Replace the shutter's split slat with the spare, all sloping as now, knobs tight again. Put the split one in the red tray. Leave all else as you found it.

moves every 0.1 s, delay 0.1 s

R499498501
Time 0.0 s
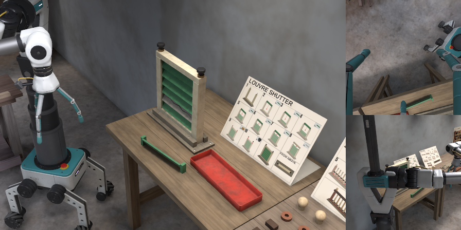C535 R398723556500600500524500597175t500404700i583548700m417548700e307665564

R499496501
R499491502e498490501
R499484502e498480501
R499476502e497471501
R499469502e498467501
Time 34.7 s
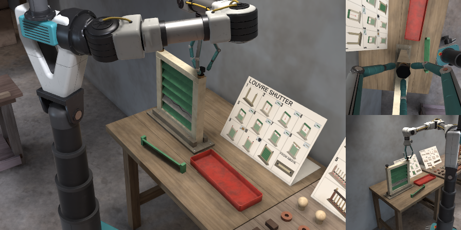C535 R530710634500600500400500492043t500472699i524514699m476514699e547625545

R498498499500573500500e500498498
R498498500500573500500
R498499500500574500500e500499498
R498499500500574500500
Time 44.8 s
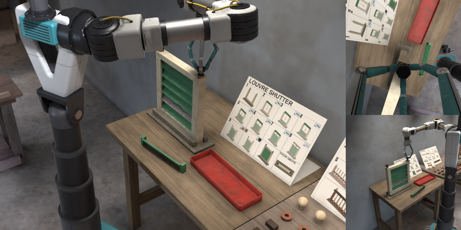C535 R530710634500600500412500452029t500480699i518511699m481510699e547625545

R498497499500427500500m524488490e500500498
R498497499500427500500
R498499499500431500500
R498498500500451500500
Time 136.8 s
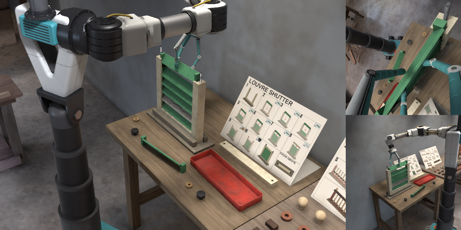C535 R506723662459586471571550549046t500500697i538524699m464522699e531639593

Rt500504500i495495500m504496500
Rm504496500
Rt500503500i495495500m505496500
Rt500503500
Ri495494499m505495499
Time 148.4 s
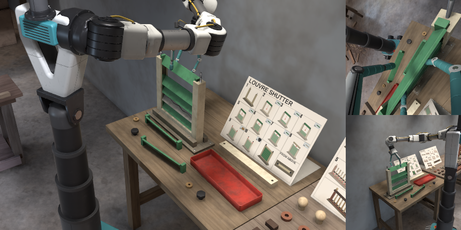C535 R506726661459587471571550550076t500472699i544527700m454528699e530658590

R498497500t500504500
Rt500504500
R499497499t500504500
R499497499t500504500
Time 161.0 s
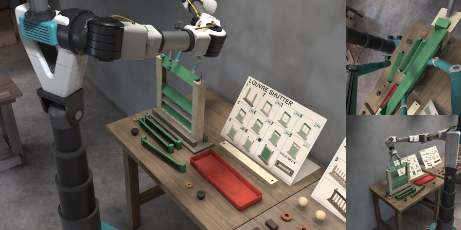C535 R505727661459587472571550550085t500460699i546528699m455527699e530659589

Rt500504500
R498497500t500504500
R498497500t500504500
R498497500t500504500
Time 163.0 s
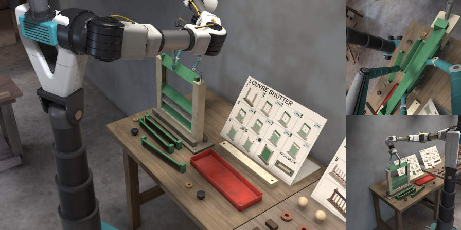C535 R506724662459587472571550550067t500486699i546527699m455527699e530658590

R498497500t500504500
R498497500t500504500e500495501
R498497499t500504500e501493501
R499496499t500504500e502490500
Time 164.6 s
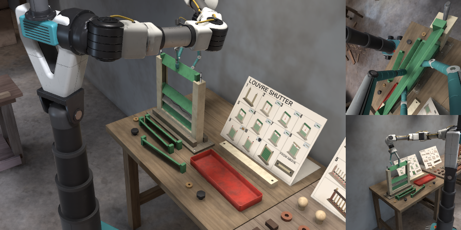C535 R507723662459587472571549550046t500504697i536524699m465522699e531654590

R497497499m505495499
Rt500504500i493493499m506494499
hold
R497497498t500503499i494493499
Rt500503498i495492499m505493499
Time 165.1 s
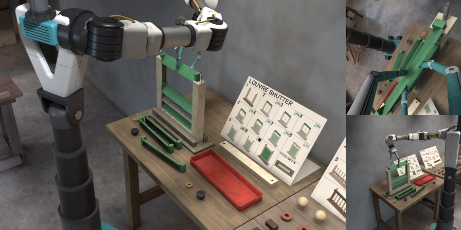C535 R507723662459587472571549549043t500506698i533523699m468522699e531654590

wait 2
R497495499i496491499
R498491499
R498485499m504493499
R496478498t500504498m502495500
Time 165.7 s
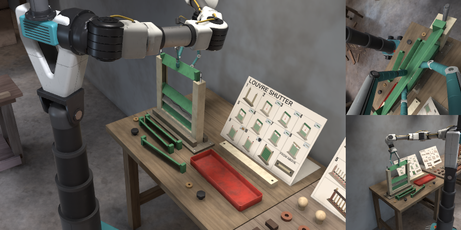C535 R507721662459587472571549549040t500505698i532522699m470519699e531653590

R490470494e506480496
R483465488t500506498i498493500m500497500e510476490
R474476473e517482474
R469494458
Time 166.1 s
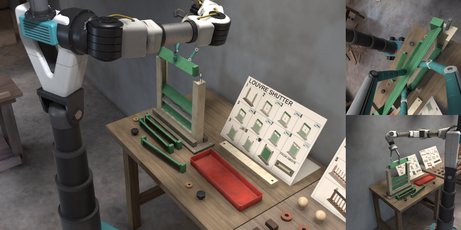C535 R504712660460587472572549550038t500503698i532520699m471519699e533648588

R477517447500500501500i499495499m499495499
R489531443
R499541442
R503543442m499494500
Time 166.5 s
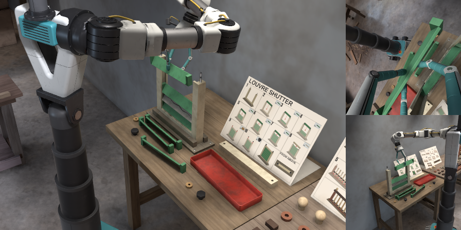C535 R497718643459587472571549550038t500503698i532519699m470519699e540649575

R503544442501500501500
R503544441
R504545441501500501500
R504544441
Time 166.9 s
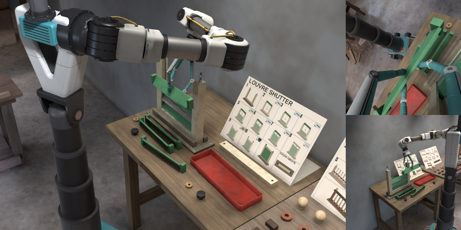C535 R499733624458587473571549550038t500503699i532519699m470518699e544655557

R504544442500500501500
R504544442
R504544442501500501500
R504544441
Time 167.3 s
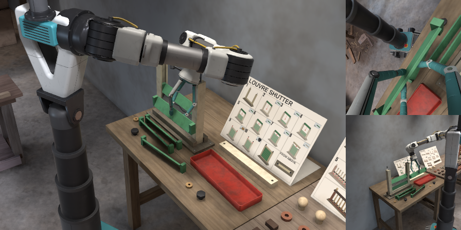C535 R500748605457586473570550550038t500503699i532519699m470518699e545658540

R504544441
R504544441
R504544442501500500500
R504544442
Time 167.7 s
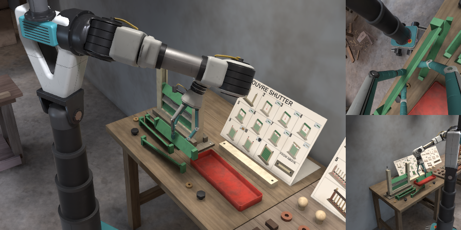C535 R502763586457586474570550551038t500503699i532519699m470518699e544659525

R504544441
R504545442501500500500
R504547448
R503549457
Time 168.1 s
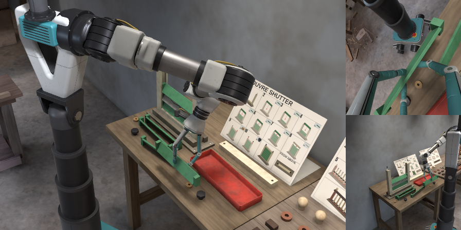C535 R504778567456586475570550551038t500503699i532519699m470518699e542659514

R502548472
R500543486
R499532495
R499520499
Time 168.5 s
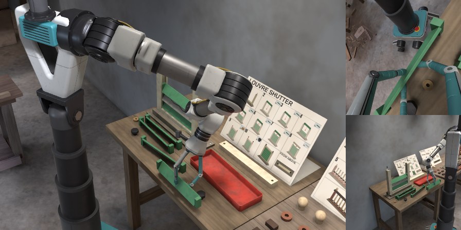C535 R505794558456586475569550551038t500503699i532519699m470518699e540663512

R499511499e500505507
R499507500
hold
hold
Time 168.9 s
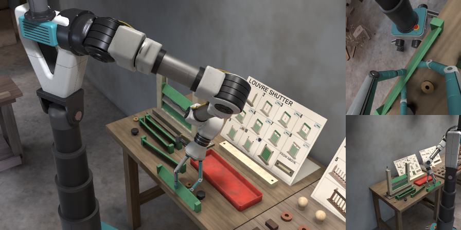C535 R505799558456586475570550551038t500503699i532519699m470518699e540666515

hold
hold
R499499501t500504498i500497500m500498500
R501500502t500501500i500499500m501500500
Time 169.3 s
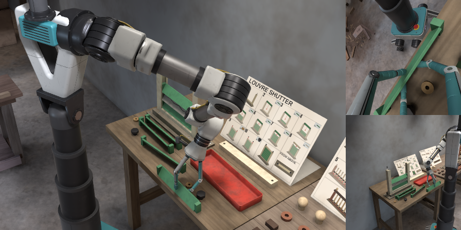C535 R505799558456586475570550551038t500503699i532519699m470518699e540666515

R502501503t500499500i501500500m499500500
R503501503t500498500i502501500m498501500
R505498503t500498500i503501500m497501500
R506493504t500498500i503502500m497502500
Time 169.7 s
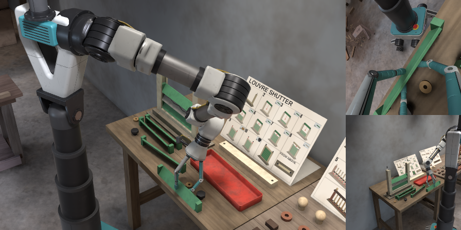C535 R506799559456586475570550551038t500501699i533520699m469519699e540667516

R509486506t500486500i507504500m492504500
R511479508t500490500i502501500m497501500
R513468514t500482500i506502500m494503500
R511459521t500478500i509504500m492504500
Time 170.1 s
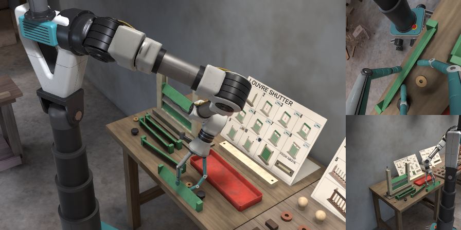C535 R509795561456587476570550551053t500489699i538523699m463522699e540665516

R502455533t500473500i514507500m487507500
R491456543t500476500i515509500m485508500
R483458551t500481500i515509500m484509500
R479460554t500487500
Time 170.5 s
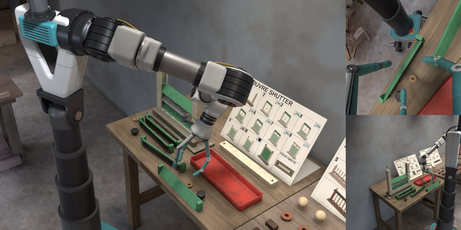C535 R510781572456587476570550551096t500458699i553531699m448530699e542661516

R478460555499500500500i505502500m495503500
R477460555i500499500m501500500e505502536
R477460555499500499500i497498500m503498500
R477460555i496498500m504498500
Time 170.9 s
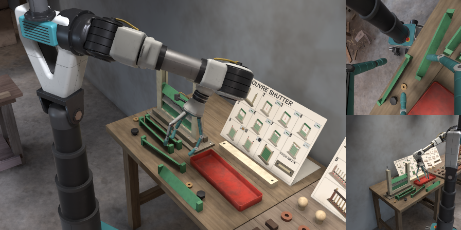C535 R503768590457587475570550551113t500448699i560534699m441534699e543663526

R477460555i496498500m504497500
R477460555499500500500i496498500m504498500
R477460555i496498500m504498500
R477460556499500500500i496498500m504498500
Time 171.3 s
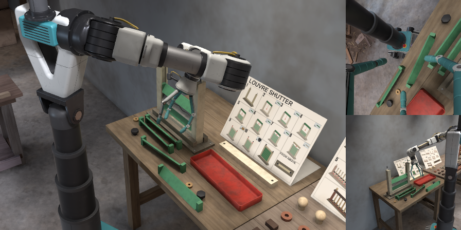C535 R496756609457587474570550551106t500448699i555532699m446531699e544663540

R478461556i496498500m504497500
R480462557499500499500i496498500m504497500e493493552
R485466559i496498500m504498500e490491554
R492473562i496498500m504498500
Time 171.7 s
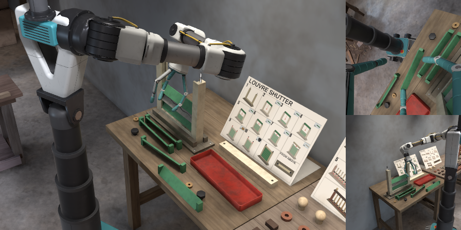C535 R490743627458587473570550550099t500448699i551529699m451528699e542663557

R504485563i496497500
R517498562500500499500i496498500
R529511556
R537522549500500499500
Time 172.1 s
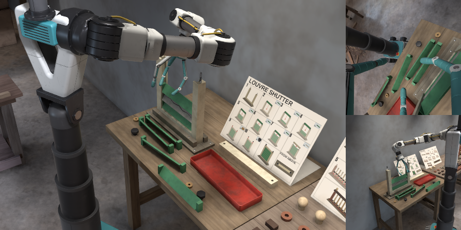C535 R492739648458586473571550550093t500448699i546527699m454527699e537661576

R542529540500500498500
R543532534500500498500
R536527525
R526520517
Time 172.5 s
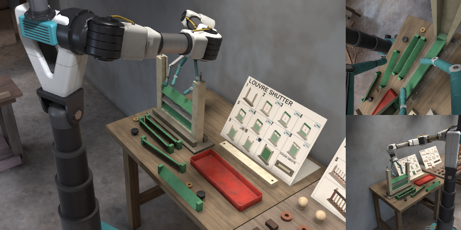C535 R506748662458586472571551549092t500448699i545527699m454527699e528664591

R514511508
hold
R501501500
R500500499500500499500
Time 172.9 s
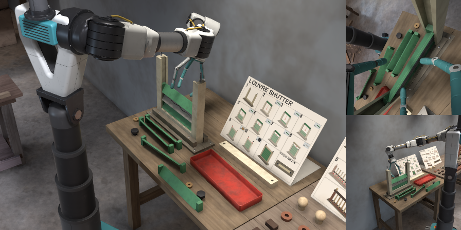C535 R511752665459587472571550550092t500448699i545527699m454527699e522665598

hold
hold
hold
R495504497
R492511495
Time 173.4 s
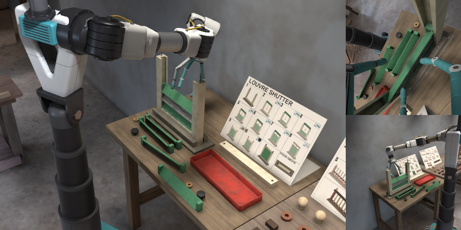C535 R511753665459587472571550549092t500448699i545527699m454527699e522666598

R487521491e500508497
R485526490e499511496
R486524491
R489517493
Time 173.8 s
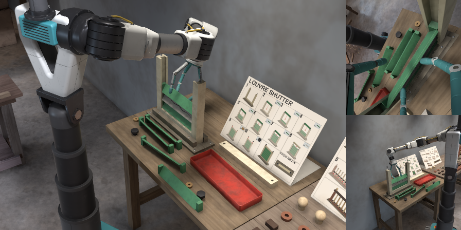C535 R509758663459587472571550549092t500448699i545527699m454527699e522668597

R491509495
R493503496
R495498497
R497493498
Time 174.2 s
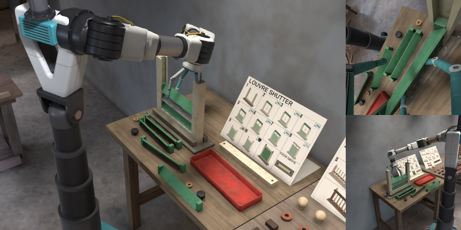C535 R506763662459587472571550549092t500448699i545527699m454527699e522670595

R498482499
R499470499
R499460499i500498500m501498500
R498454499
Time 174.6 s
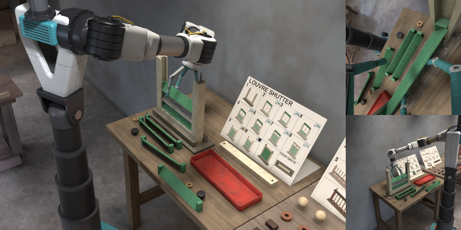C535 R505759661459587472572549549093t500448699i545528699m454528699e524669593

R498452499i500497500m501497501
R497450500
R498450499e509477498
R498451499m501496500e508477499
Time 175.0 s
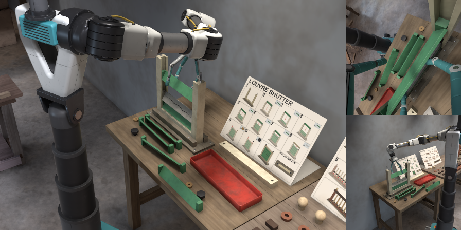C535 R506744661459587472572549550093t500448699i545527699m454528700e528663591

R497457499i500497500e506480500
R498465499t500503500i500498500m502497499e504485501
R498477499t500505500i500499500m504496499
R498487499t500505500m504497500
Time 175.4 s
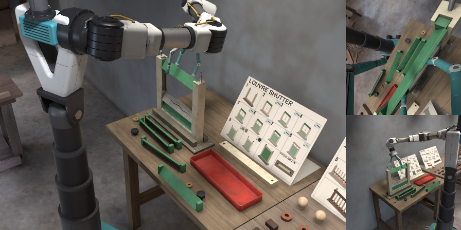C535 R506730661460587472572549550092t500448699i546527699m455527700e531655590

Rt500505500m504496500
R498496500t500505500i500499500
R498497500t500505500m499498500
R497497500t500505500
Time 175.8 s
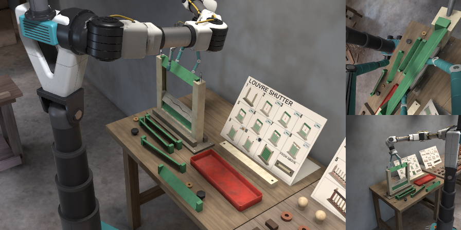C535 R506727661459587472571549549086t500455699i546527699m457527700e531654590

R498497500t500505500
R498496500t500505500i500499500
Rt500505500m499499500
Rt500505500
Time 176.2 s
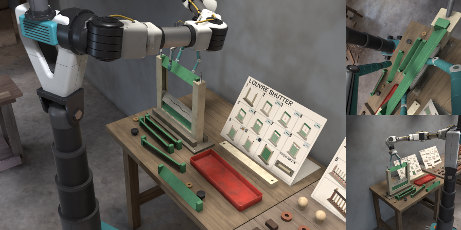C535 R506727661459587472571550549083t500462699i546528699m456527700e531654590

R498497499t500505500
Rt500505500
R499497499t500505500
R499497499t500505500
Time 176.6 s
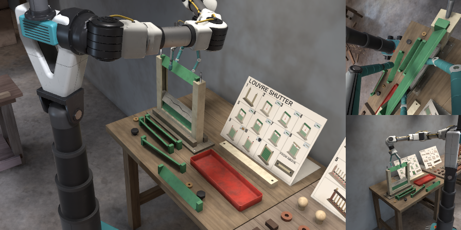C535 R506726662459587472571550549079t500468699i546528699m455527700e531654590

Rt500505500
R498497500t500505500
R498497500t500505500
R498496500t500505500
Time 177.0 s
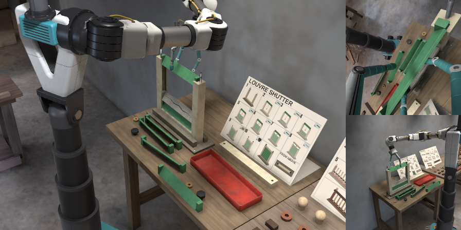C535 R506726661459587472571550549075t500475699i546528699m455527700e531654590

Rt500505500
R499497499t500505500
R499497499t500505500
Rt500505500
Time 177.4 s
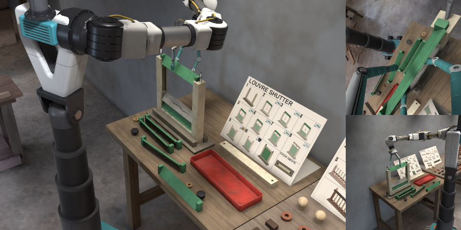C535 R506725662459587472571550549070t500481699i546528699m455527700e531653590

R499497500t500505500
Rt500505500
R498497500t500505500
R498497499t500505500
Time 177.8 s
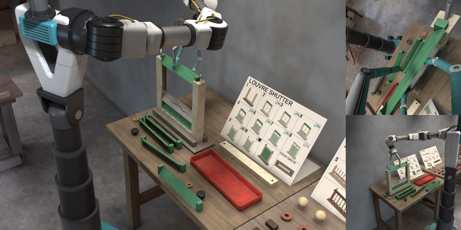C535 R506725662459587472571550549066t500488699i546527699m455527700e531653590

R498497499t500505500
R499497499t500505500
R499497499t500505500
R499496500t500501499i496497500m504497500
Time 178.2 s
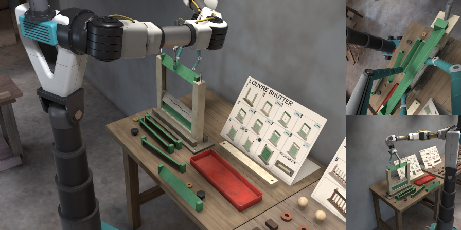C535 R506724662459587472571550549062t500494699i546527699m455527700e531653590

Rt500503498i492495500m507495500
hold
R498497499t500504499i493495499m507495499
Rt500503500i495495499m506495499
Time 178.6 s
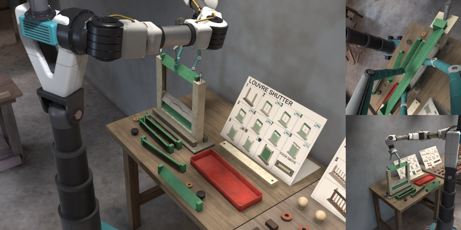C535 R506724662459587472571549549053t500498698i541526700m459526700e531653590

R497496499t500503500i495495499m505495499
Rt500503500i495495500m505495500
R497496499t500503500m505495500
R498497499t500503500i495495500m505496500
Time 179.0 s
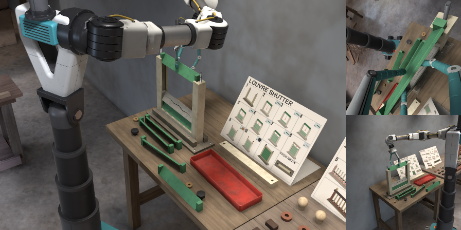C535 R506723662459587472571549549046t500502697i537524699m464523699e531652590

Rt500503500m505495500
Rt500503499i495495499m505495499
Ri495495499
Rt500503499i495494499m504496499
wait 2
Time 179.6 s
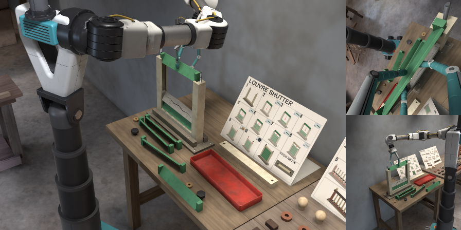C535 R507723662459587472571549549043t500505698i533522699m468521699e531652590

R498495499m503496500
R498492500m503495500
R499486500
R497480499
R492471495
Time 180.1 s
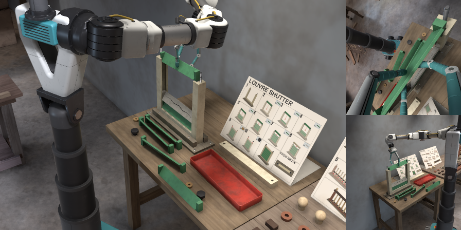C535 R506720662459587472571550549040t500504698i532522699m469519699e532651590

R484466490t500505498i499494500m501497499
R470474482502496500500
R457489477507489500500t500504498e512498480
R449509478515474499500
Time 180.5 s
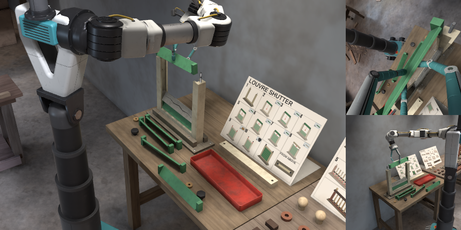C535 R501711659460587472571548552039t500504698i532520699m470520699e534648587

R448523483523459499500i499496500m500495500
R449534489526448497500
R452539492526442496500
R455543492524439494500e494522502
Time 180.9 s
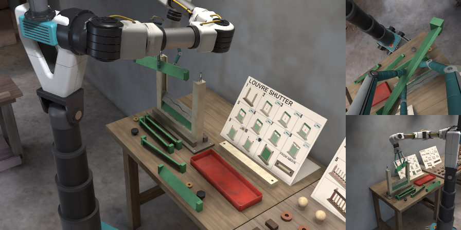C535 R486720654474594480539530587038t500503698i532520699m469519699e536652582

R458546491522438492500e493521503
R463549489519438490500e491521505
R466552489516437488500m499496499e489522508
R469554488512437485500e486522512
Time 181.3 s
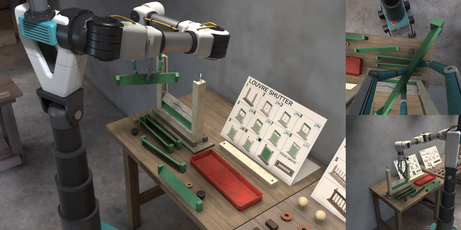C535 R474736652494599492473506596038t500503698i532520699m469519699e533659584

R470555488509437483500e482521517
R470555488505437481500e478519523
R470555488502437479500e473518528
R471556488499438477500t500506498i500496499m500496500e466517534
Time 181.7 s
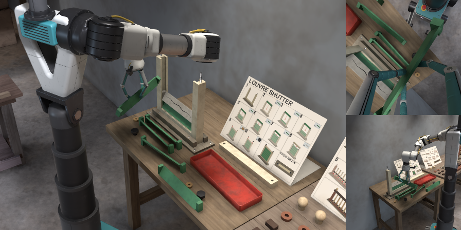C535 R466755649515599505417510555038t500503698i532520699m469518698e527666590

R471556488496439475500e459517538
R472557488493440473500e450517542
R473557489490443472500e443520541
R477557491490452474500e447534524
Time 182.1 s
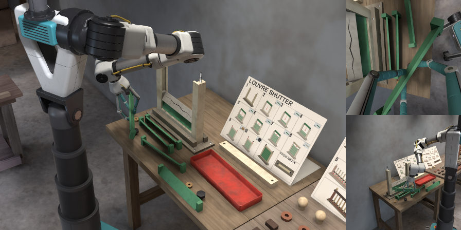C535 R458773646535592518408537489039t500503698i533520699m469519699e514672603

R481555493491463479500e457548502
R488551494494477487500e473555482
R494543496e484546477
R498531497e492532479
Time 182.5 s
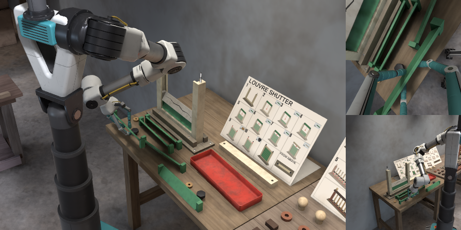C535 R453791645547585526431553451039t500503698i533520699m469519699e498686607

R499520499e496521484
R499511500e498515487
R499507500e500512489
Re500508492
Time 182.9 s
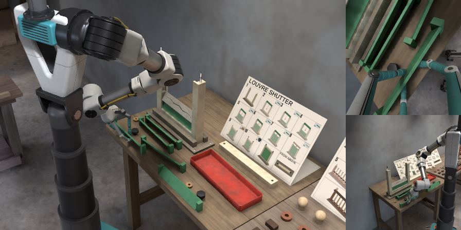C535 R453798644547584526432553450039t500503698i533520699m469519699e496695601

hold
R499500500
hold
hold
hold
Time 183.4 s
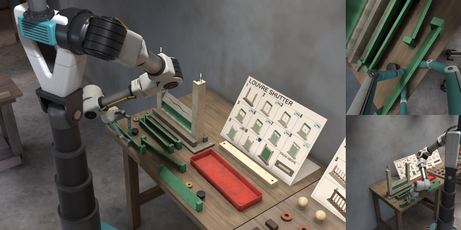C535 R453799645547584526432553450039t500503698i533520699m469519699e496697599

R498500498t500503499i500498500m500498500
R497501498500500499500t500500501i500501500m500499500
R496502497t500499500i501501500m499500500
R494502496t500499500i502501500m498501500
R493498495t500498499i503501500m497502500
